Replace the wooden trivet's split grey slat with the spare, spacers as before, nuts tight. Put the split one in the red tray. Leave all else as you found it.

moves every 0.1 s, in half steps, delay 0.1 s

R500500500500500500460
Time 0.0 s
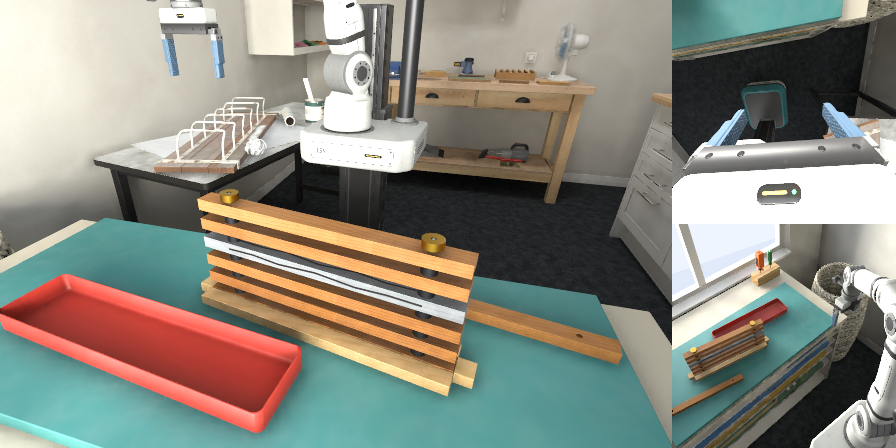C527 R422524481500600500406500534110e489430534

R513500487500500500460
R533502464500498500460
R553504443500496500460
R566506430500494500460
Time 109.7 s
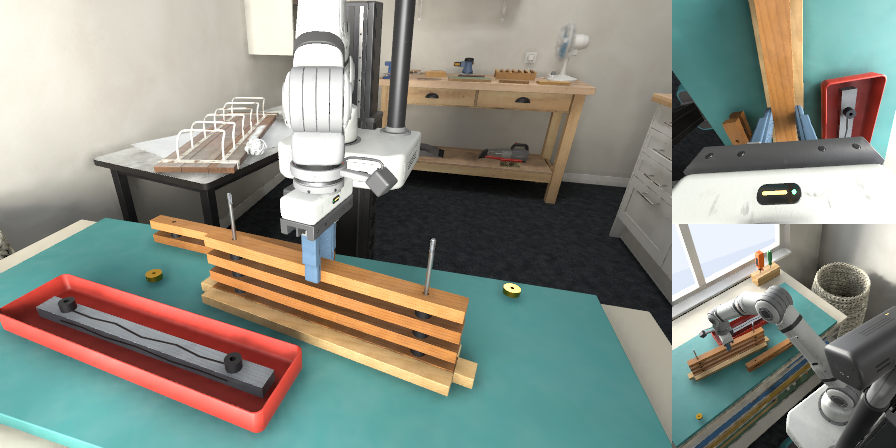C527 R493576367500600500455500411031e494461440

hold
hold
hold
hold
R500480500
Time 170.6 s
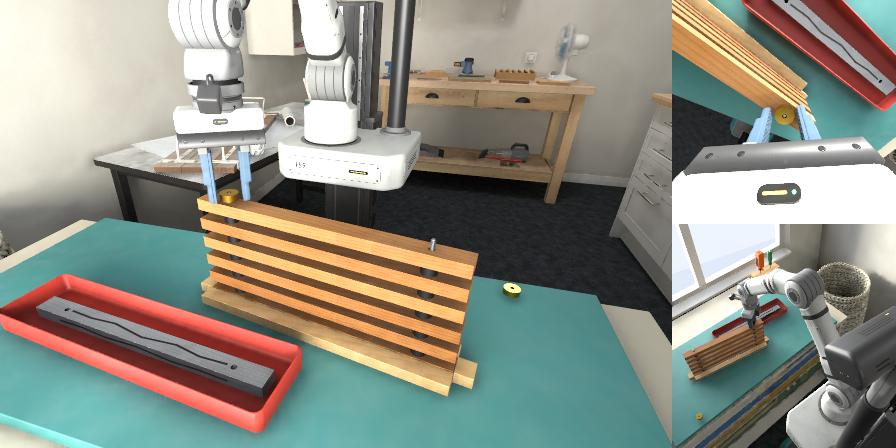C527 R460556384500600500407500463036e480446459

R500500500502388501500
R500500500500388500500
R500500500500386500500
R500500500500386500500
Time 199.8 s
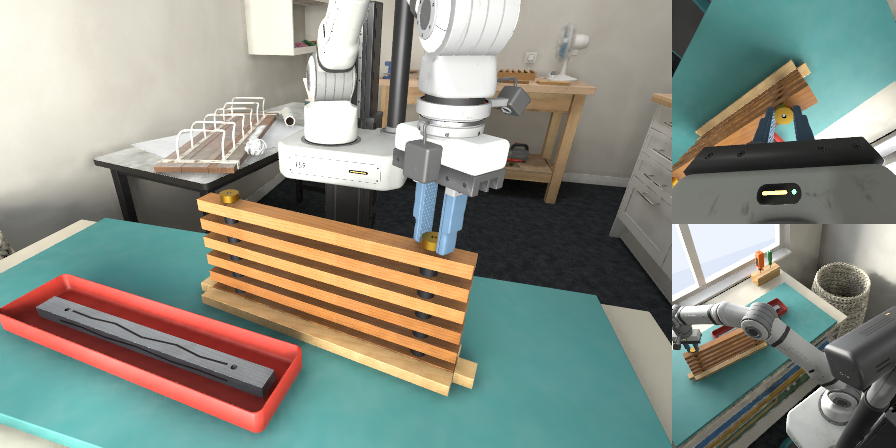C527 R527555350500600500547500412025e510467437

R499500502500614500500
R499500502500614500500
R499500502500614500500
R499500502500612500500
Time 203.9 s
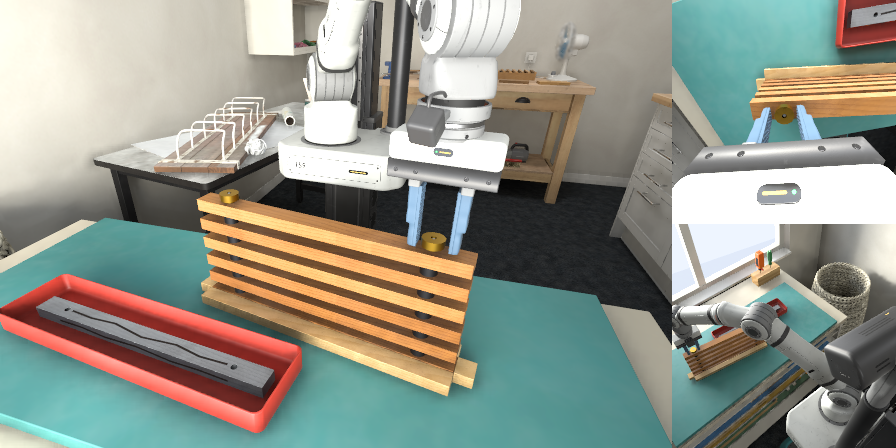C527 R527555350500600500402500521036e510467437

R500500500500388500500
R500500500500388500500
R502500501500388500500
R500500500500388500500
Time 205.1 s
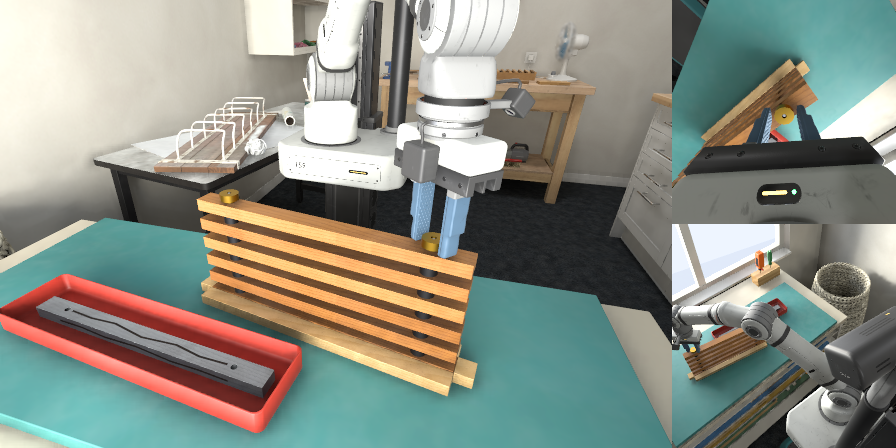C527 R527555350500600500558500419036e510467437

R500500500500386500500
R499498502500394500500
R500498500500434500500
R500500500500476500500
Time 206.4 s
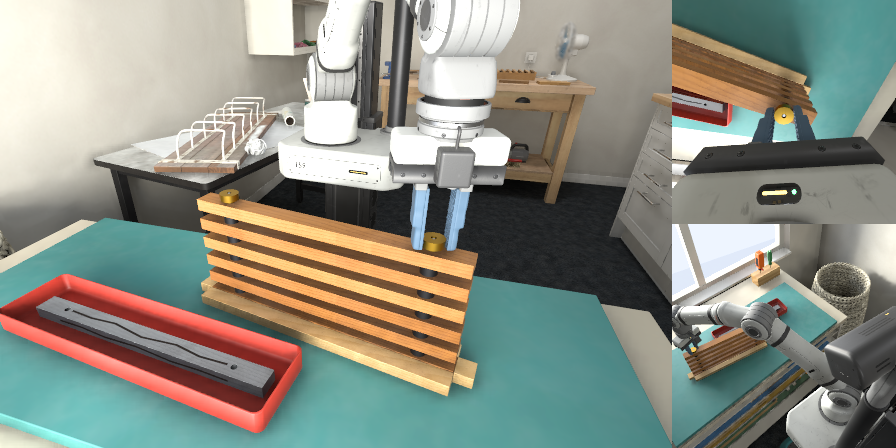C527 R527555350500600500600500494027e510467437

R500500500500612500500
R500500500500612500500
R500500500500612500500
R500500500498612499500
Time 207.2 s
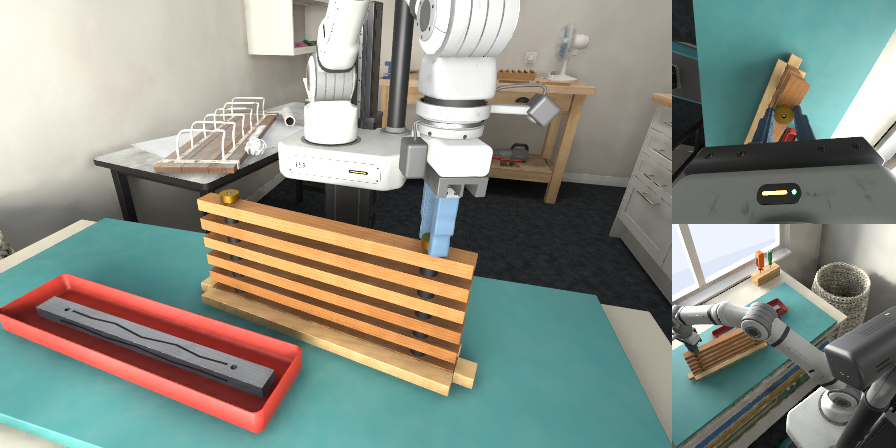C527 R527555350500600501486501401027e510467437

R500500500499612502500
R500500500498612499500
R500500500498612499500
R500500500499614502500
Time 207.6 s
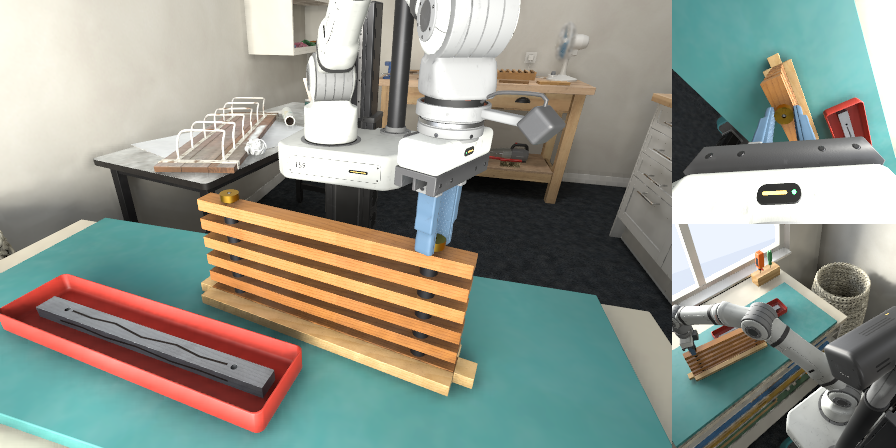C527 R527555350500600500423500436027e510467437

R500500500499614502500
R500500500500612500500
R500500500500612500500
R500500500499612502500
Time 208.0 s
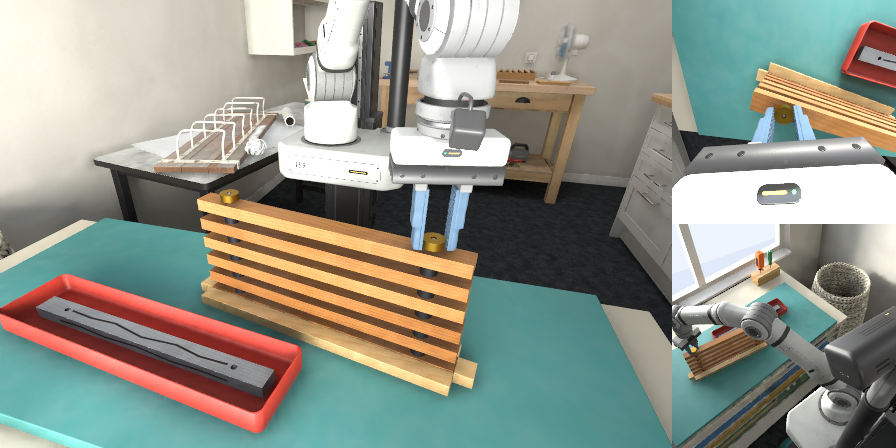C527 R527555350500600500401500514027e510467437

R499500502499612502500
R500500500500614500500
R500500500500614500500
R500500500500612500500
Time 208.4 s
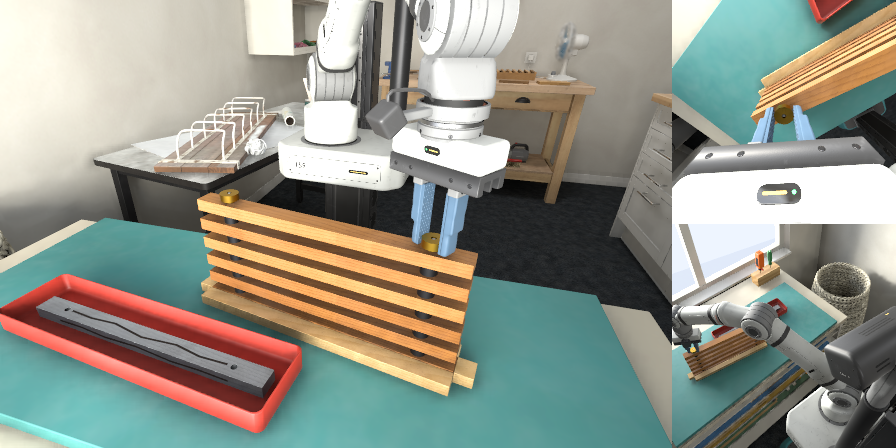C527 R527555350500600500444500583027e510467437

R499500502500612500500
R500500500500614500500
R500498500500614500500
R500498500500612500500
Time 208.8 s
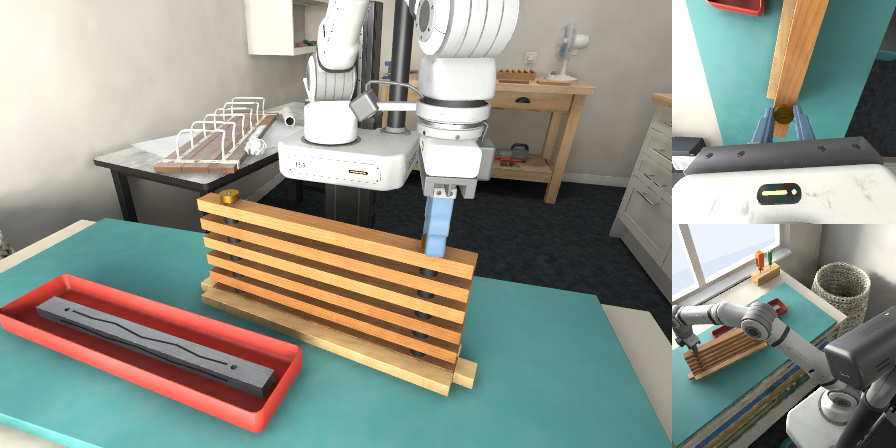C527 R527556350500600500534500594027e510467437

R499498502499612502500
R499498502499606502510
R500500500500566500500
R500500500500524500500
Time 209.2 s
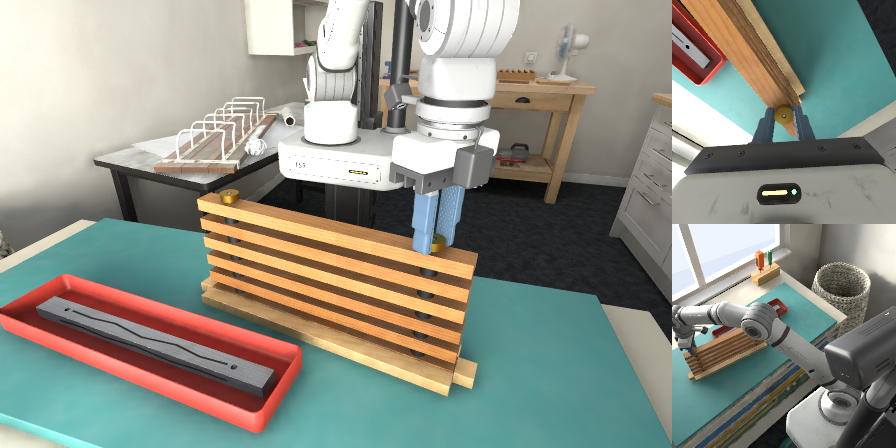C527 R527556350500600500587500549027e510467437

hold
hold
hold
R500498500500492500500
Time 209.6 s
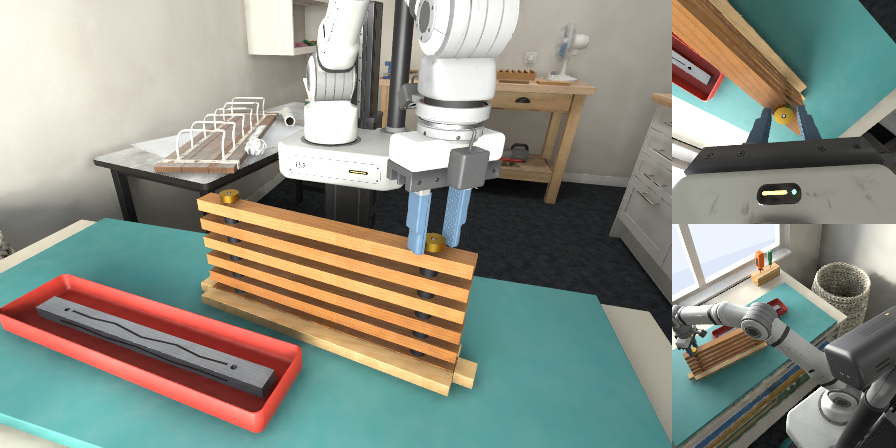C527 R527556350500600500592500539037e510467437

R500498500500454500500
R499500502500412500500
R499500502500392500500
R500500500500388500500
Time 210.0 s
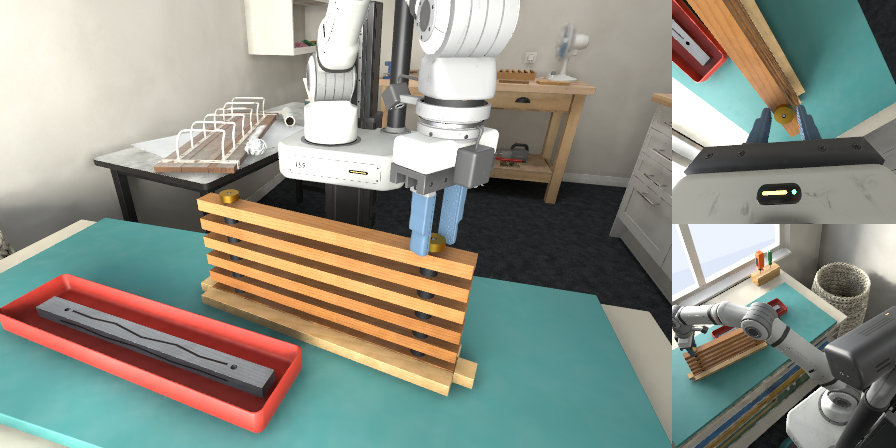C527 R526556350500600500567500574037e510467437

R500500500500388500500
R500500500500388500500
R500498500500386500500
R500498500500386500500
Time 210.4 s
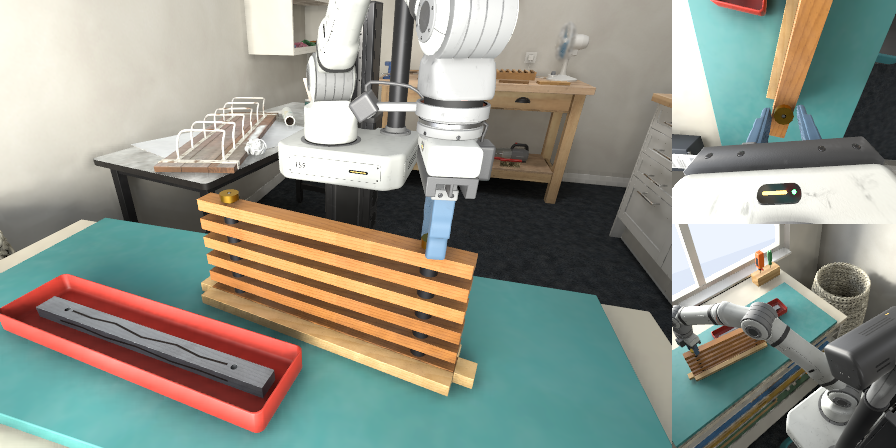C527 R527556350500600500490500599037e510467437

R500500500500388500500
R500500500502388501500
R500500500502388501500
R502500501500388500500
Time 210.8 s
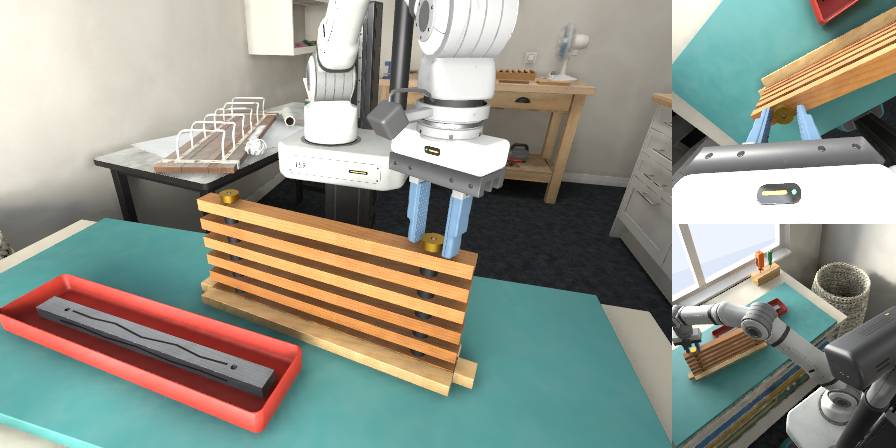C527 R526555350500600500426500567037e510467437

R501500503500388500500
R499498502500386500500
R500500500500386500500
R500500500500388500500
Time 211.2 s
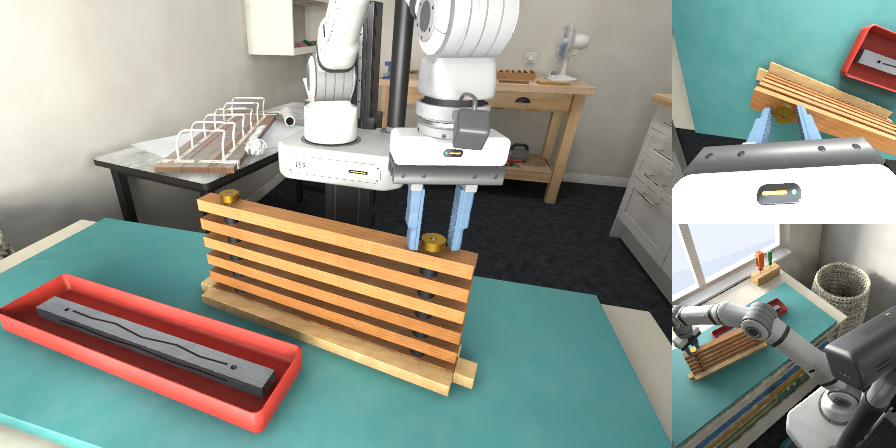C527 R527556350500600500401500490037e510467437

R500500500502388501500
R500498500502388501500
R500500500500388500500
R500500500500388500500
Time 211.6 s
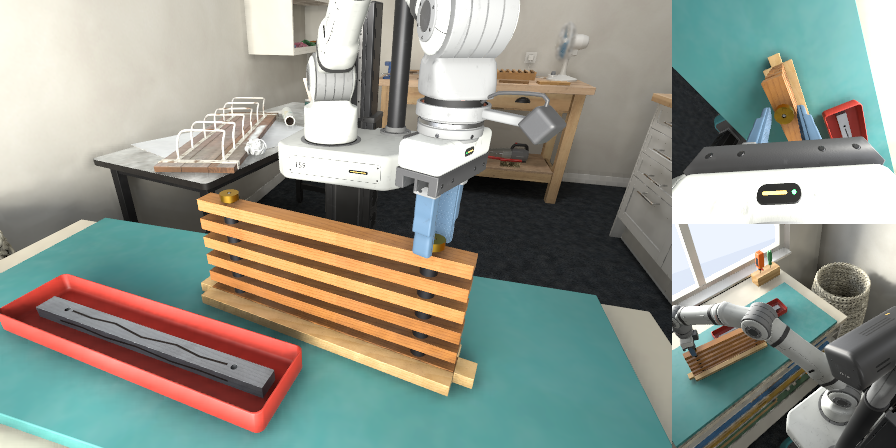C527 R527556350500600500449500414037e510467437

R499498502500386500500
R500500500500386500500
R500500500500388500500
R500500500500388500500
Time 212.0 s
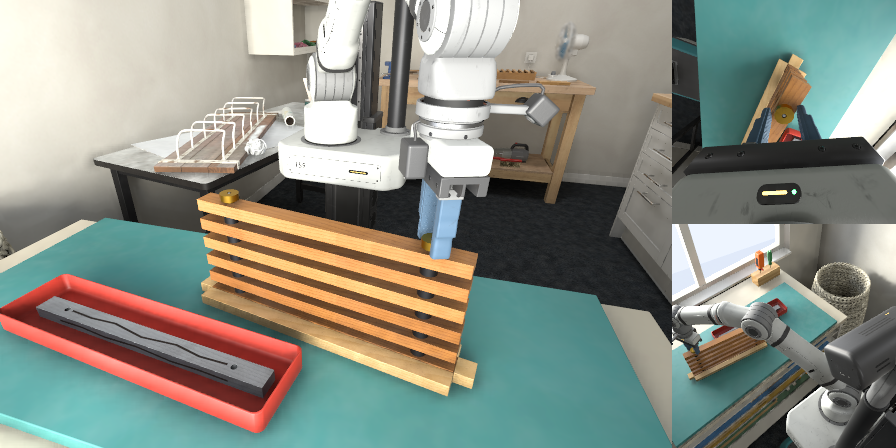C527 R527556350500600500520500402037e510467437

R500500500500388500500
R500498500500388500500
R500498500500388500500
R500500500500394500500
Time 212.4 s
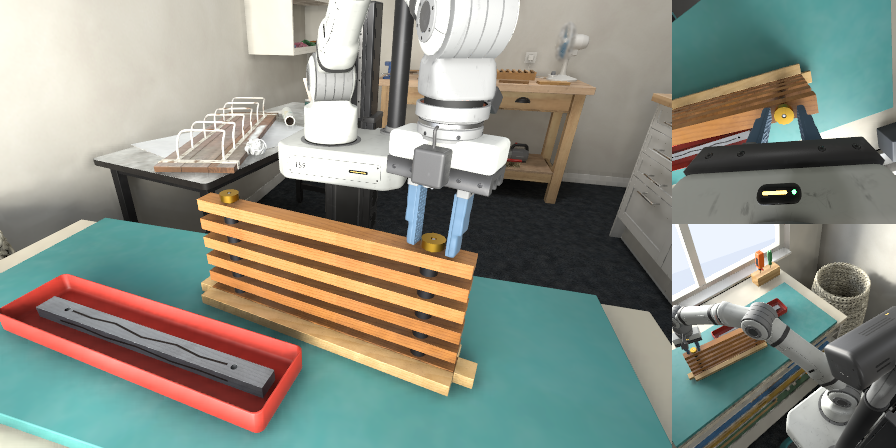C527 R526556350500600500586500449037e510467437

R499500502500434500500
R499500502500476500500
hold
R502500501500500500463
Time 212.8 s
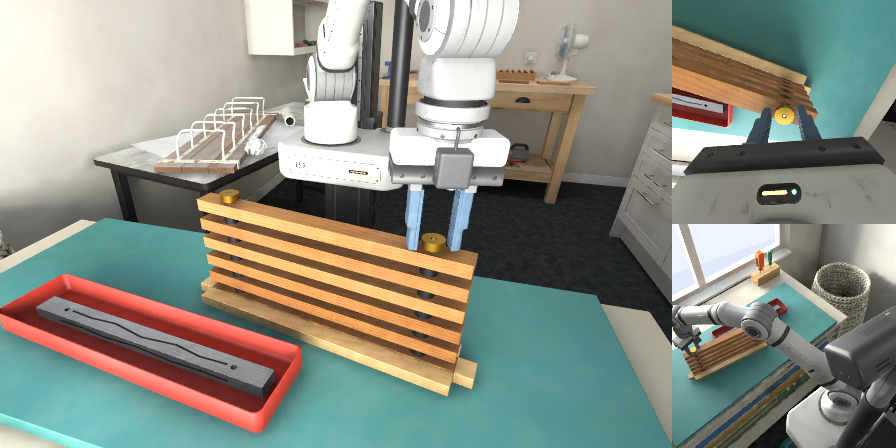C527 R526556350500600500600500497037e510467437

hold
R500500500
hold
hold
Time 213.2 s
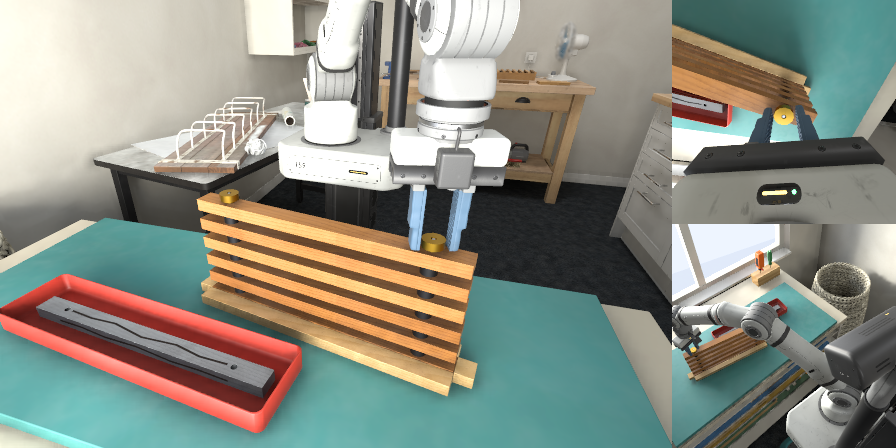C527 R527556350500600500600500497028e510467437

hold
hold
hold
R500500500500546500500
R500500500500594500500
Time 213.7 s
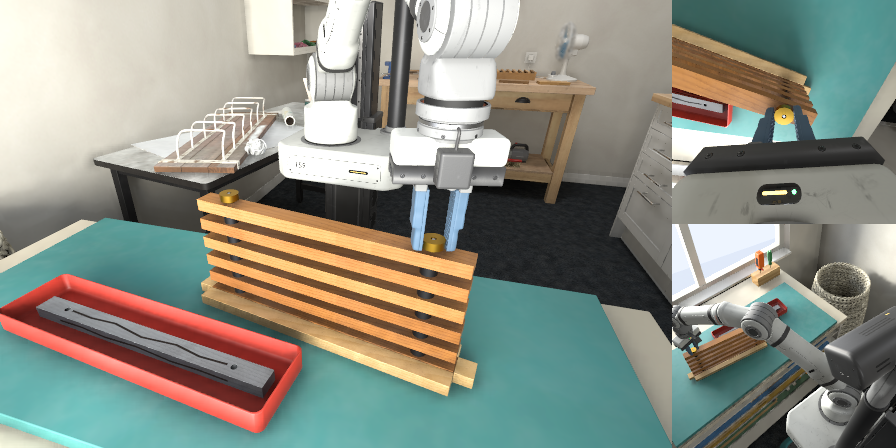C527 R527556350500600500599500485027e510467437

R500500500500612500500
R500500500500612500500
R500500500500612500500
R500500500498612499500
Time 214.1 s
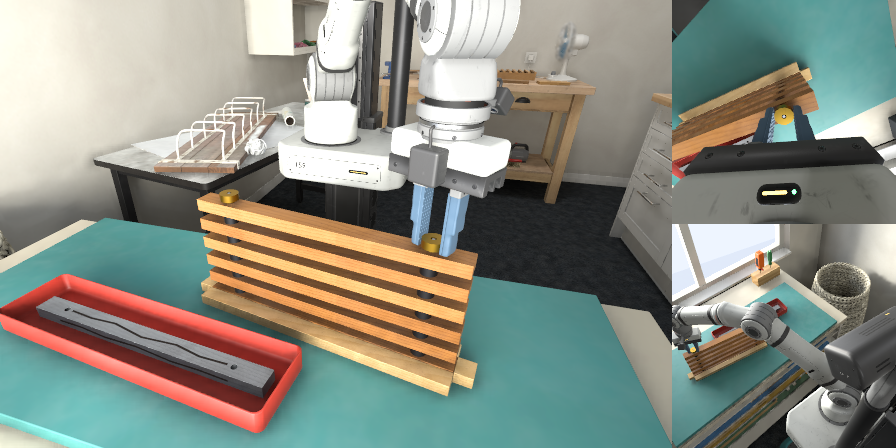C527 R527556350500600500564500423027e510467437

R500500500498614499500
R500500500500614500500
R497500501500614500500
R499500502499614502500
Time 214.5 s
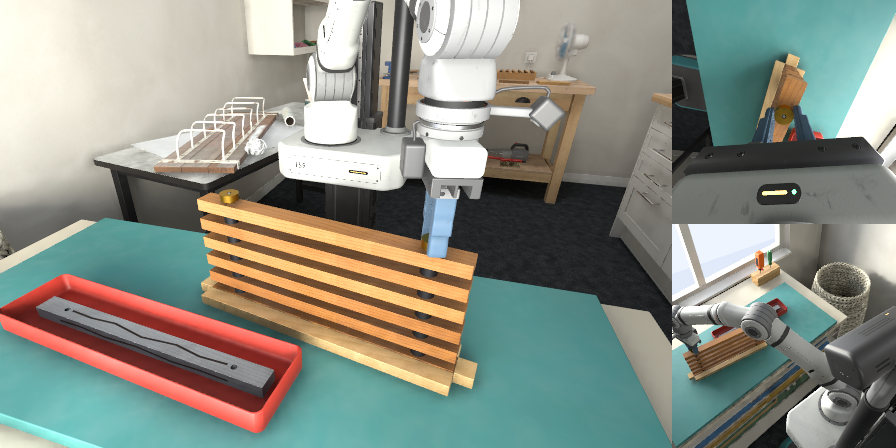C527 R527556350500600500475500403027e510467437

R499500502499612502500
R499500502500612500500
R497500501500614500500
R499500502500614500500
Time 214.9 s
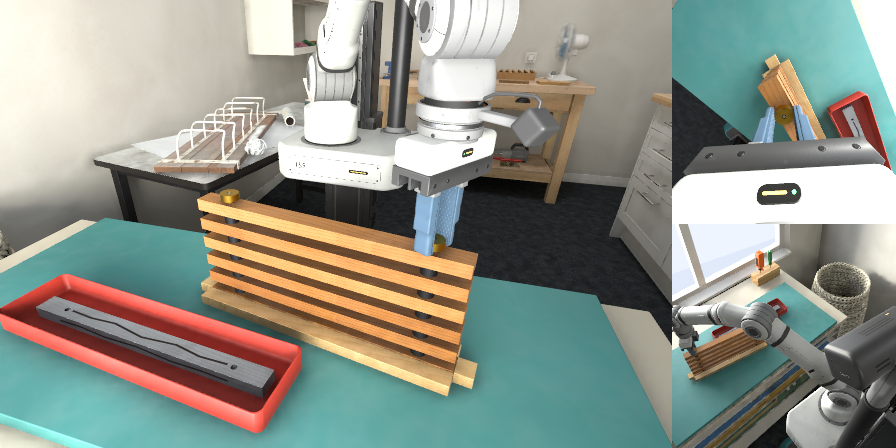C527 R527556350500600500412500453027e510467437

R499500502500614500500
R499500502500614500500
R499500502500614500500
R499498502500614500500
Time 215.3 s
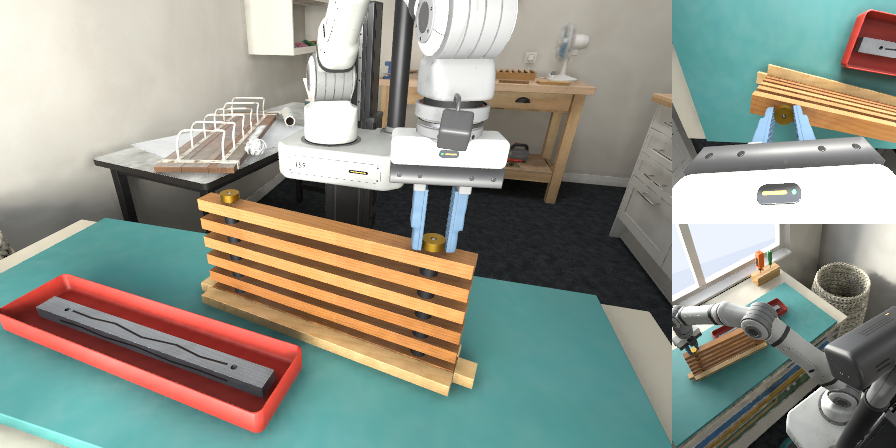C527 R527556350501600500403501524027e510467437

R500498500500614500500
R500498500500614500500
R500498500500614500500
R502498501500614500500
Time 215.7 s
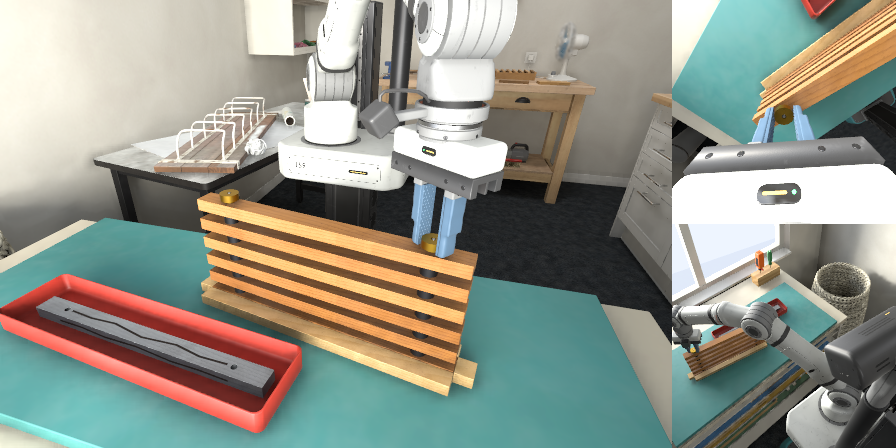C527 R526556350501600500453500588027e510467437

R502498501500614500500
R500498500500614500500
R499500502500614500500
R499500502500608500500
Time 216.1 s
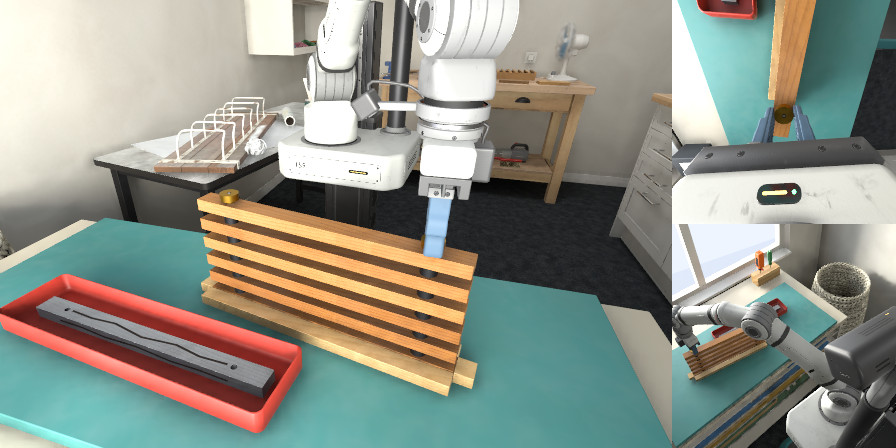C527 R527556350500600500533500594026e510467437

R500500500500570500500
hold
R500500500500506500500
hold
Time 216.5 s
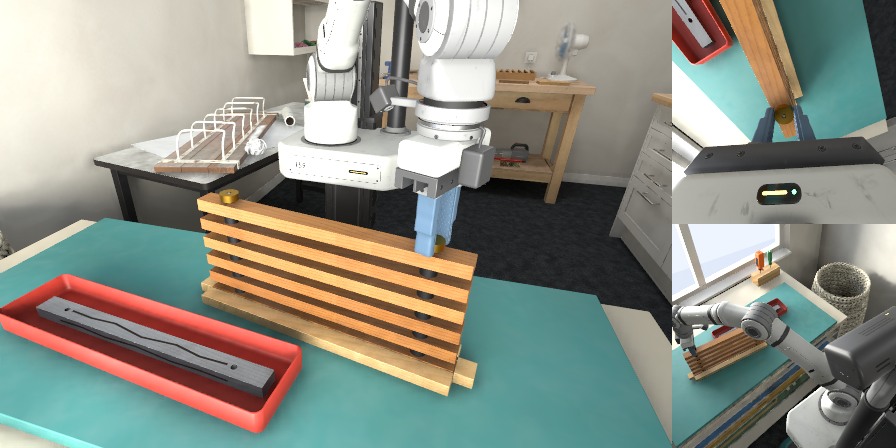C527 R526556350500600500567499574027e510467437

R502500501499502502519
hold
R500500500
hold
hold
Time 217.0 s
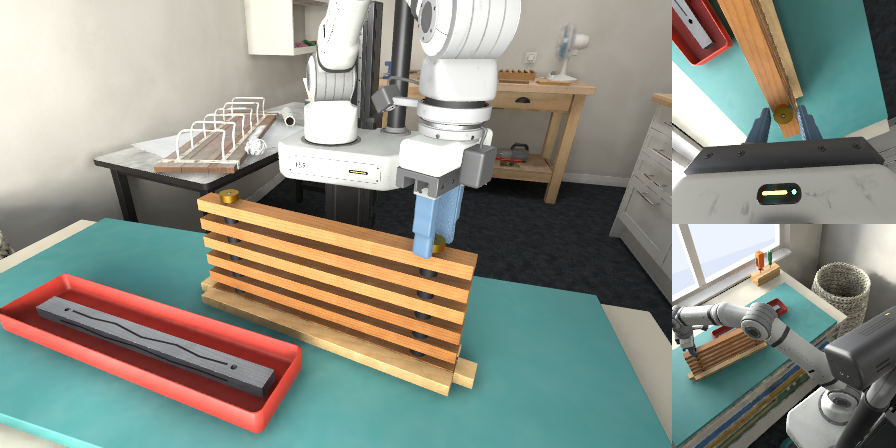C527 R527556350500600500568500573043e510467437

hold
R500494500
R500472500
R500448504500500500524
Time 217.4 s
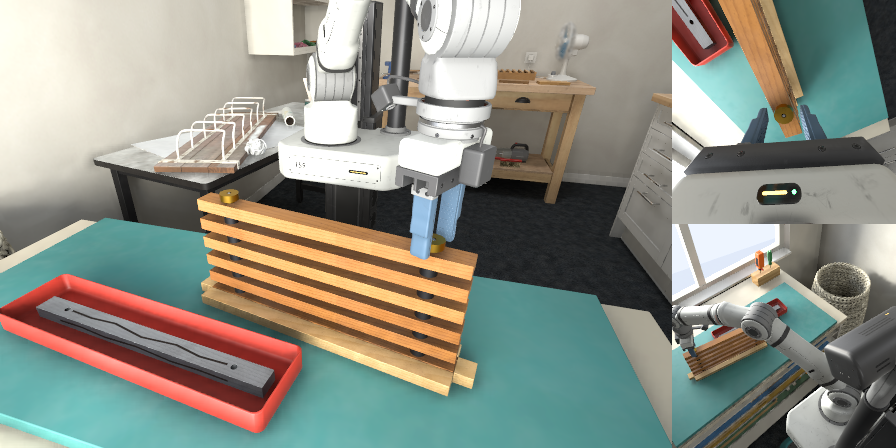C527 R527555350500600500568500573046e510467437

R498430520
R494422534
R491426553
R488438565
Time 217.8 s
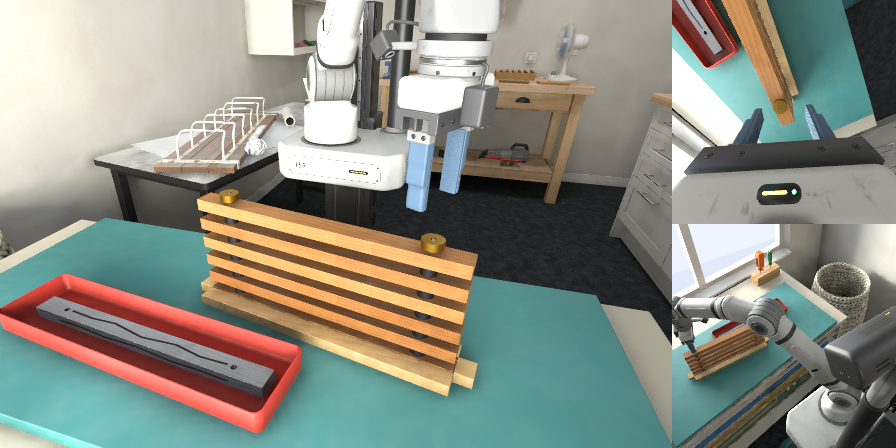C527 R526540355500600500568500573066e509460442

R489452564
R491464550
R495480527
hold
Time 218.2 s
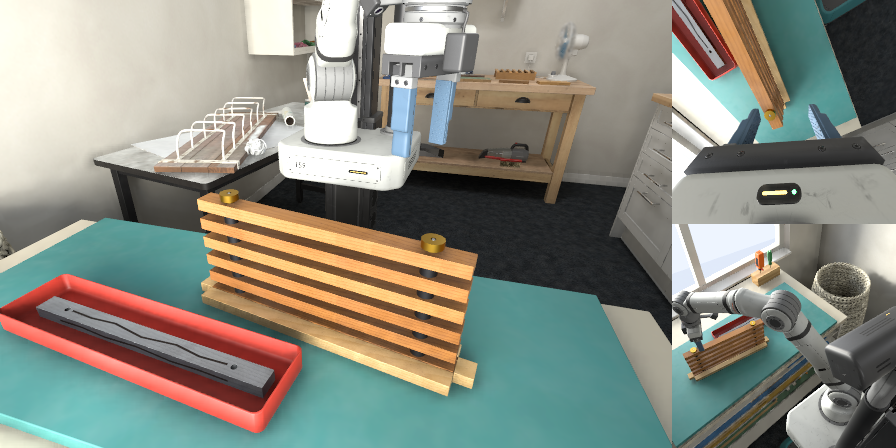C527 R523531367500600500568501573070e507448455

R500500500
hold
hold
hold
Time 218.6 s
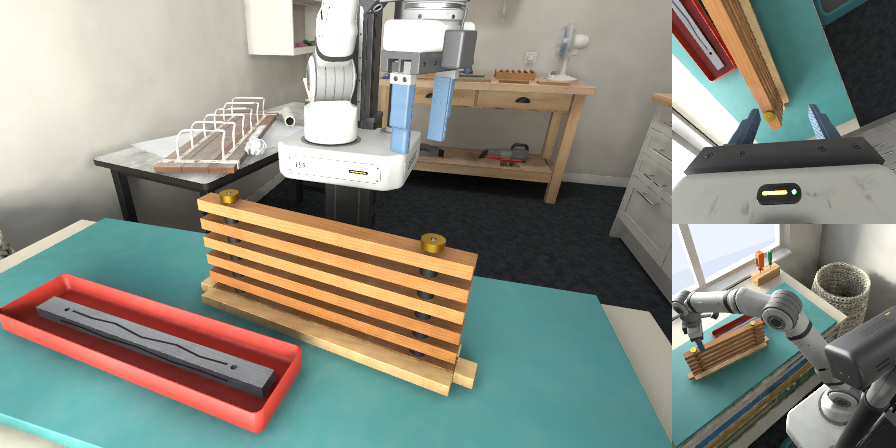C527 R523530367500600500568500573070e506447456

hold
hold
hold
hold
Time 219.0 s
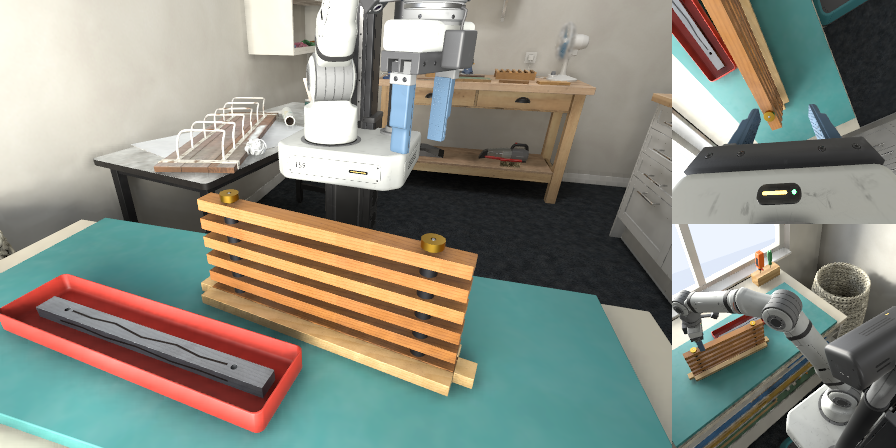C527 R523530367500600500568500573070e506447456

hold
hold
hold
hold
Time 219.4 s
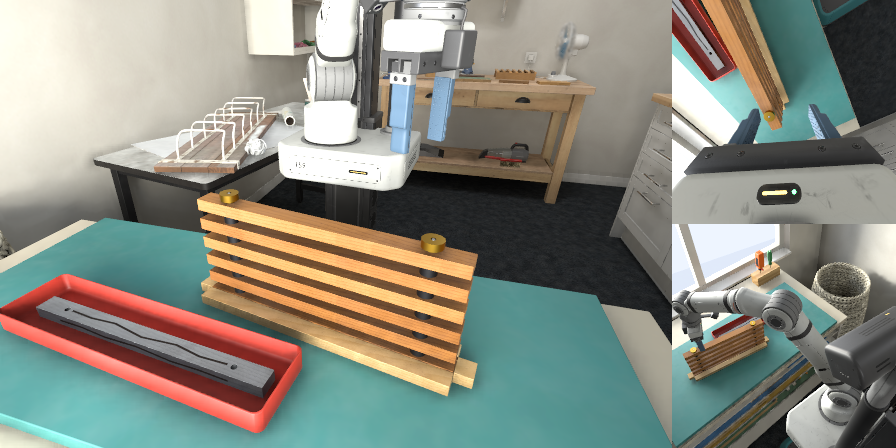C527 R523530367500600500568500573070e506447456

done
